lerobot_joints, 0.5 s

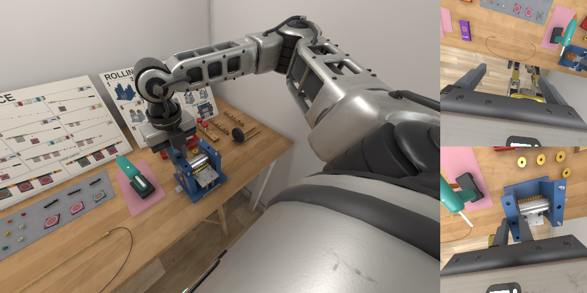R joints 101 41 -99 117 -84 85 76, 377 -132 148, 0 0 -100, -1 -100 0, 21. L joints 137 51 -102 111 -54 103 -119, 343 207 351, 0 0 -100, 0 -100 0, 110. Torso joints 387. Base. Head -40 46. Camera 102 -52 461, 53 -45 -72, -64 -77 0
{"right_j1.pos": 100.8, "right_j2.pos": 41.3, "right_j3.pos": -99.2, "right_j4.pos": 117.4, "right_j5.pos": -83.9, "right_j6.pos": 84.5, "right_j7.pos": 75.7, "right_grip.pos": 19, "left_j1.pos": 136.8, "left_j2.pos": 51.1, "left_j3.pos": -102.2, "left_j4.pos": 110.7, "left_j5.pos": -54.0, "left_j6.pos": 102.7, "left_j7.pos": -119.3, "left_grip.pos": 100, "t1.pos": 386.9, "forward.pos": 0.0, "left.pos": 0.0, "turn_left.pos": 0.0, "pan.pos": -40.0, "tilt.pos": 46.1}

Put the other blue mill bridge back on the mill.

{"right_j1.pos": 100.2, "right_j2.pos": 41.5, "right_j3.pos": -99.5, "right_j4.pos": 117.6, "right_j5.pos": -84.7, "right_j6.pos": 84.1, "right_j7.pos": 75.6, "right_grip.pos": 0, "left_j1.pos": 136.8, "left_j2.pos": 51.1, "left_j3.pos": -102.2, "left_j4.pos": 110.7, "left_j5.pos": -54.0, "left_j6.pos": 102.7, "left_j7.pos": -119.3, "left_grip.pos": 100, "t1.pos": 387.0, "forward.pos": 0.0, "left.pos": 0.0, "turn_left.pos": 0.0, "pan.pos": -40.0, "tilt.pos": 46.0}
